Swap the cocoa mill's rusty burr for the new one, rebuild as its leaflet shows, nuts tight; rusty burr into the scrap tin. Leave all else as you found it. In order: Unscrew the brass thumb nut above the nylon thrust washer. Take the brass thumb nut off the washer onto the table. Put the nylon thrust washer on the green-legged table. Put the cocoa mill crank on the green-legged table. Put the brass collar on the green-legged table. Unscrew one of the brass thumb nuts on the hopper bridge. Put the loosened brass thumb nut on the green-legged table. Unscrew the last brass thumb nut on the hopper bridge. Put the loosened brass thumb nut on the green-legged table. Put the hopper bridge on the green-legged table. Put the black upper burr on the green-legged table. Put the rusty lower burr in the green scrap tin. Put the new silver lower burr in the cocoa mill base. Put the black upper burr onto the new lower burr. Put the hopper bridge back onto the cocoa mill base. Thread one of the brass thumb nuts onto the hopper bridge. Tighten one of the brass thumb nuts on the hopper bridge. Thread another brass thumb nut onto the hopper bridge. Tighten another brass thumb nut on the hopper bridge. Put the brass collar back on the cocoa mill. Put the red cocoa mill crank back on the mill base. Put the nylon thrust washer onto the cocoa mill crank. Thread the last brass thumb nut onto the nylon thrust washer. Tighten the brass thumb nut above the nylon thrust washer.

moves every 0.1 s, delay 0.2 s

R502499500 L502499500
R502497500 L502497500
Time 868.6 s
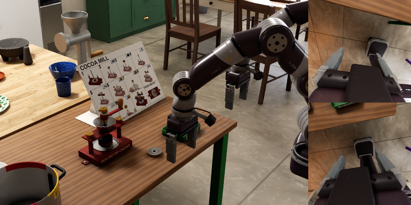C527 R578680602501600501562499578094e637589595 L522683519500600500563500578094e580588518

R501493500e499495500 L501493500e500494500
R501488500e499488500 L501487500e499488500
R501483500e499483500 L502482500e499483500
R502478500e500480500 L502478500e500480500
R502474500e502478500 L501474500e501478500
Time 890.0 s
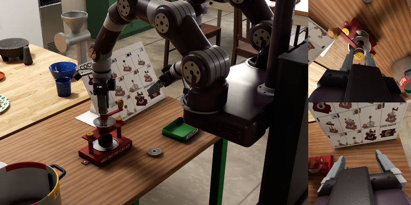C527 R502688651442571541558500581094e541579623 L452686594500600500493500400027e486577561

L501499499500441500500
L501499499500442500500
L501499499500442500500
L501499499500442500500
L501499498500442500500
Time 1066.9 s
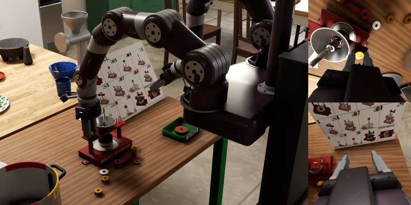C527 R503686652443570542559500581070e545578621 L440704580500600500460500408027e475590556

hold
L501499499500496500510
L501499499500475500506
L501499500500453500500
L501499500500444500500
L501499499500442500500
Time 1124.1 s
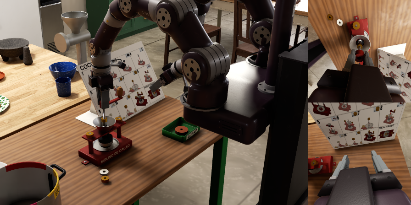C527 R503686652443570542559500581070e545578620 L452682594500600499451501587027e487574560

L500503499
L500504499
L501504499
L501504499
L501504500
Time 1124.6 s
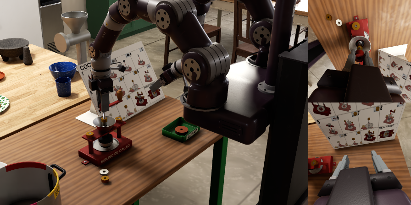C527 R503686652443570542559500581070e545578620 L452685594500600499451501587027e487577561

L501504500
L501504499
L501504499
L501504499
L501503499
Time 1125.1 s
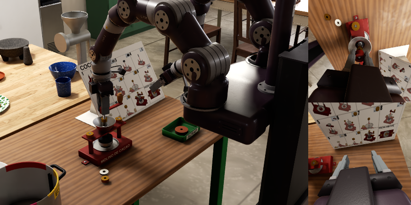C527 R503686652443570542559500581070e545578620 L452688594500600499451501587027e486579561

L501503499
L501504500
L501504500
L501504499
L501504499
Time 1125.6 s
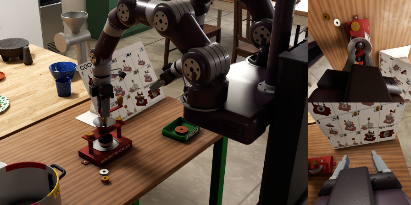C527 R503686652443570542559500581070e545578620 L452691594500600499451501587027e486581562

L501504499
L501504499
hold
hold
hold
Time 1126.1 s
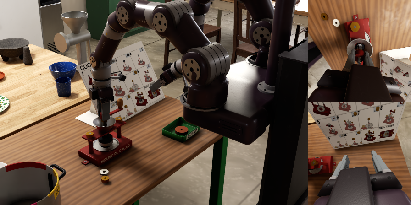C527 R503686652443570542559500581070e545578620 L452694594500600499451501587027e485583562

L501500500500500500515
hold
hold
hold
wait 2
L501488499
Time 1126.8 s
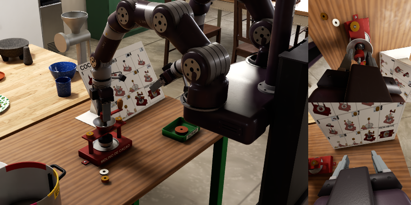C527 R503686652443570542559500581070e545578620 L452694595500600499451501587042e485584563

L501475498500502500506
L501464495500511500500
L502461490500520500500
L502476479500525500500
L502496468499527499500
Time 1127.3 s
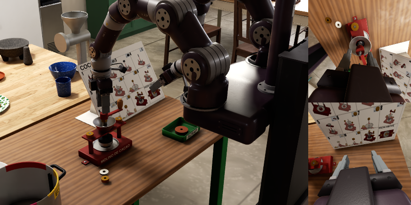C527 R503686652443570542559500581070e545578620 L452682593499600500461500592048e487576560

L502516461499526499500
L502529458499524500500
L502534458499522500500
L503537460500522500500
L503541465500523500500
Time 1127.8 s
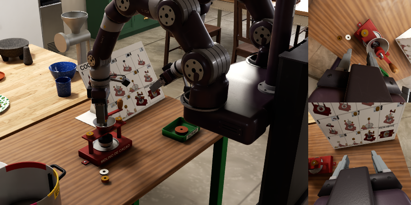C527 R503686652443570542559500581070e545578620 L453687575500600499509501600048e485571552

L503544472500523501500
L502548481500523501500
L501549488500522501500
L501540494500517501500
L501528499500511501500
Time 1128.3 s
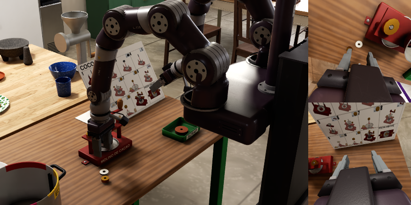C527 R503686652443570542559500581070e545578620 L454712560500600500551500586048e477587547

L501514500500506501500
L501503500
hold
hold
hold
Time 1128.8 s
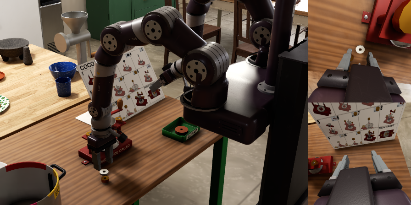C527 R503686652443570542559500581070e545578620 L454723559500600500563501577048e474599548

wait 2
L501506500
L501514501
L501516501
L501515500
L501510500
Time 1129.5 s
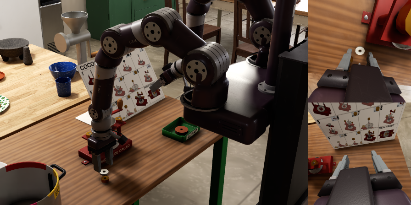C527 R503686652443570542559500581070e545578620 L454726559499600500563501578048e474602548

L501504500
hold
L501500499
hold
L501499500
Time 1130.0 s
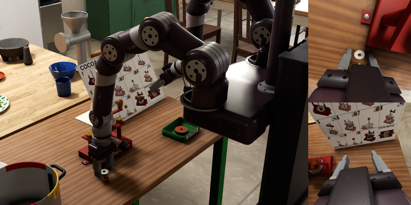C527 R503686652443570542559500581070e545578620 L454731559499600500563501578048e474607549

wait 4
L501499500
hold
hold
L501499499500500500470
hold
hold
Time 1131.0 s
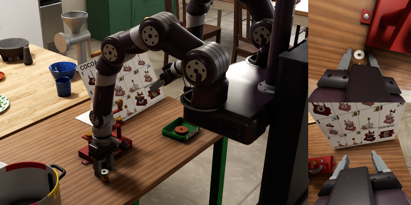C527 R503686652443570542559500581070e545578620 L455731559499600500563501578048e474607549

L501499500
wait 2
L501489500
L501477499
L502464499
L502454500
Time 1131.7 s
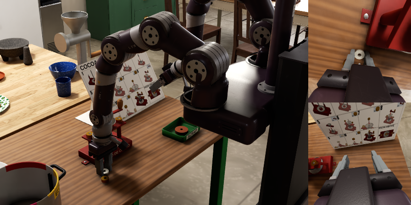C527 R503686652443570542559500581070e545578620 L455729560499600500563501578031e474605549

L502450505
L504452512
L507457523
L509462532
L510465536
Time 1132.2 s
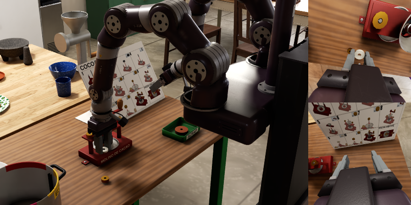C527 R503686652443570542559500581070e545578620 L455706562499600500563501578031e478583548

L509466537
L506468538
L502471537
L494480531
L486490525
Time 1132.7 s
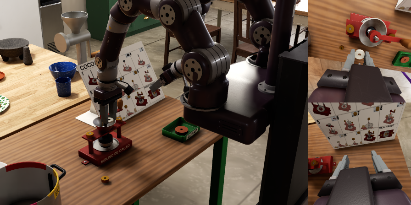C527 R503686652443570542559500581070e545578620 L459687582499600499563501578030e488571556

L485496518
L488498512
L494499505
hold
L501499499
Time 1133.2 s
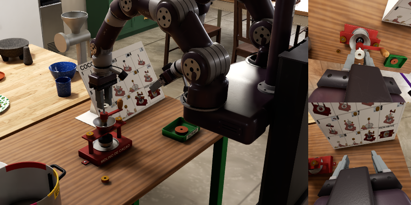C527 R502686652443570542559500581070e545578620 L452681594500600499563501578030e488574560

hold
hold
hold
hold
hold
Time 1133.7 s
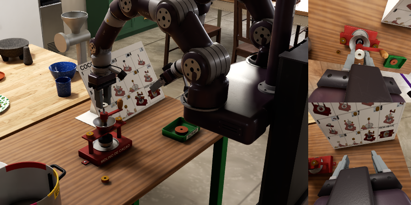C527 R503686652443570542559500581070e545578620 L452681595499600500563501578030e487574560

hold
hold
hold
L501499498
hold
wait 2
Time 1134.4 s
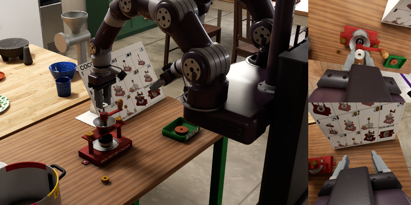C527 R503686652443570542559500581070e545578620 L452681595499600500563501578030e487574560

L500501500
L500503500
L501504499
L501504499
L501504499
L501504499
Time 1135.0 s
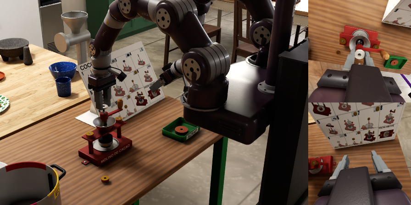C527 R503686652443570542559500581070e545578620 L452683595499600500563501578030e487575560

L501505499
L500505499
L500504500
L501504500
L501504499
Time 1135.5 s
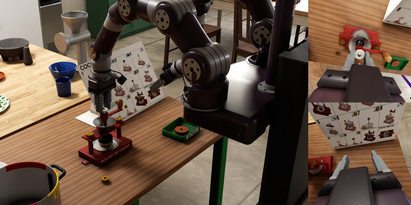C527 R503686652443570542559500581070e545578620 L452686594499600500563501578030e486577561

L501504499
L501504499
L501505499
L501504499
L501499499
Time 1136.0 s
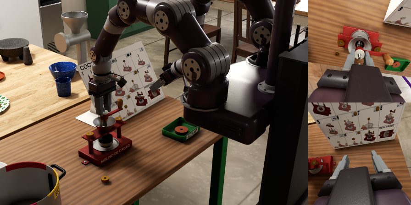C527 R503686652443570542559500581070e545578620 L452689595499600500563501578030e486579562

hold
hold
hold
hold
hold
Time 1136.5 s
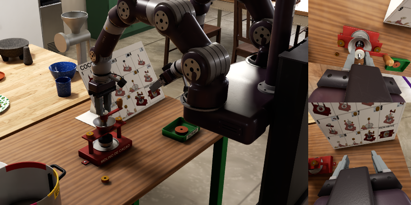C527 R503686652443570542559500581070e545578620 L452689595499600500563501578030e486579562

hold
L501500499500500500514
hold
hold
hold
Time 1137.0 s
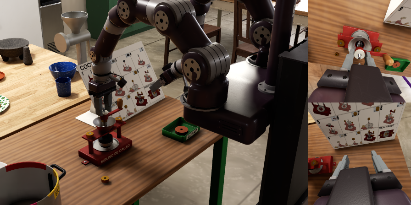C527 R503686652443570542559500581070e545578620 L452689595499600500563501578044e486579562

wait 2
L502492498
L504487495500500500497
L512493486
L518503475
L516515465
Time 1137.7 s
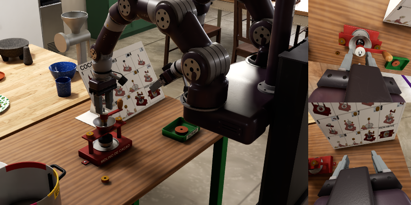C527 R503686652443570542559500581070e545578620 L453686593499600500563501578041e487577561

L511525458
L504532457
L498534458
L497535458
L497535459
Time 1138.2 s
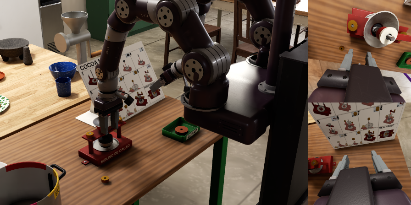C527 R503686652443570542559500581070e545578620 L459698573500600500563500578041e485577554

L497534459
L497533460
L497526468
L498518477
L500509488
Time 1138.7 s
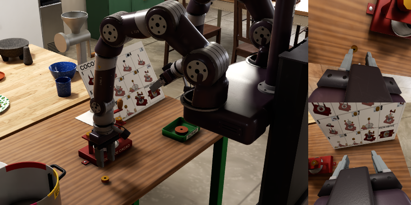C527 R503686652443570542559500581070e545578620 L458717551500600500563500578041e475591544

hold
L500499500
hold
hold
hold
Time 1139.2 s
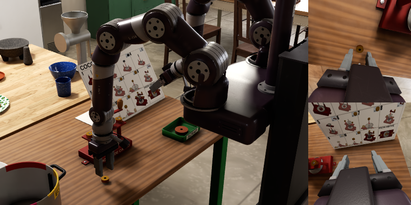C527 R503686652443570542559500581070e545578620 L457721547500600500563501578041e472595540

hold
hold
L501499501
hold
hold
hold
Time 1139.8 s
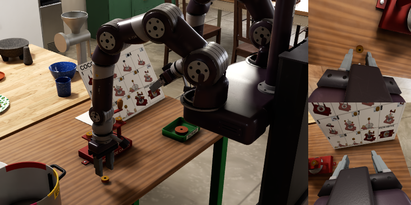C527 R503686652443570542559500581070e545578620 L457721547500600500563501578041e472595541

L500509500
L500518500
L501521500
L501519500
L502511500
hold
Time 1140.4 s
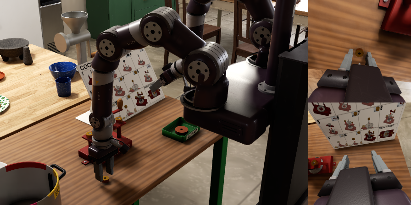C527 R503686652443570542559500581070e545578620 L457728547500600500563501578041e472602541

hold
hold
L501499499500500500474
hold
hold
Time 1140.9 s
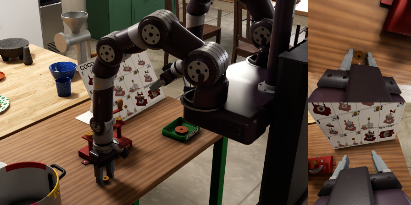C527 R503686652443570542559500581070e545578620 L457731547499600500563501578041e472605541

hold
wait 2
L501488500500494500500
L501475502500484500500
L500464508500468500500
L500457515500453500500
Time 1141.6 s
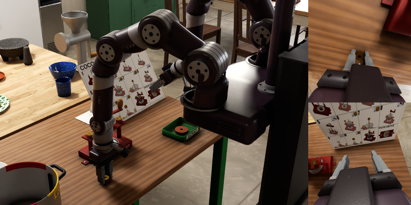C527 R502686652443570542559500581070e545578620 L457729547499600500560501580027e472603541

L500455524500446500500
L499458532500445499500
L498461537500445499500
L497462540501445500500
L497463541501446500500
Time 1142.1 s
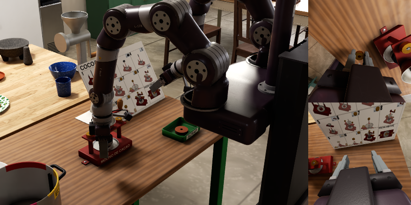C527 R503686652443570542559500581070e545578620 L456707557499600499479501598027e478584546

L497464541501446499500
L497464540501446499500
L498465540500446500500
L498472536500448500500
L498481531501451500500
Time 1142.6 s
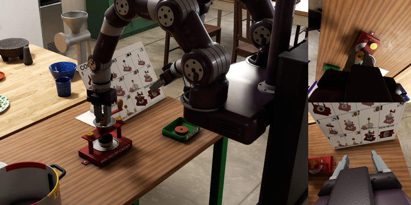C527 R503686652443570542559500581070e545578620 L453687579501600499405501531027e485573554

L499493521501458500500
L500503512500467500500
L500504505500482500500
hold
L501499499501499501500
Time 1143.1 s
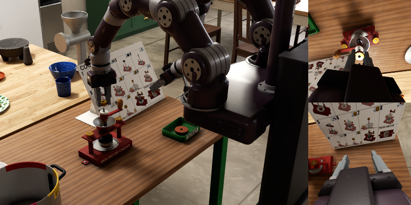C527 R503686652443570542559500581070e545578620 L452680594501600499414501449027e487573559

hold
hold
hold
hold
L500500499
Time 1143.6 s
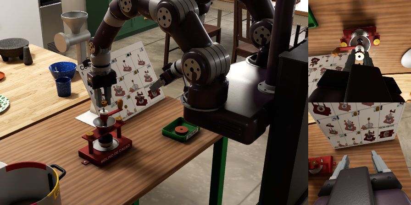C527 R503686652443570542559500581070e545578620 L452680595501600500417501444027e487574559

L501502498
L501504498
L501504499
L500504499
L501504499
L501505500
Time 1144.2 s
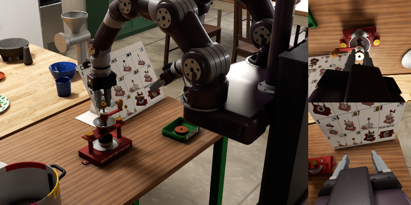C527 R503686652443570542559500581070e545578620 L452682594501600500417501444027e487575560

L501505500
L500504499
L500504499
hold
L501499499
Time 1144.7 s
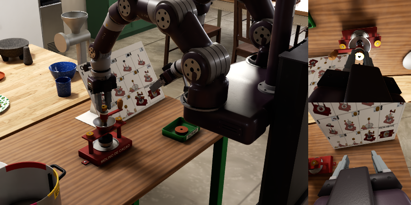C527 R503686652443570542559500581070e545578620 L452685594501600500417501444027e486577560

L500499500
hold
hold
hold
hold
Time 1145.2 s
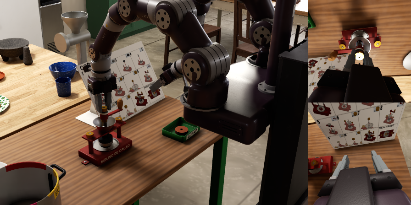C527 R503686652443570542559500581070e545578620 L452686594501600500417501444026e486577560

L500499500500524500500
L500500500500547500500
L500500500500554500500
L500500500500555500500
L501500500500554500500
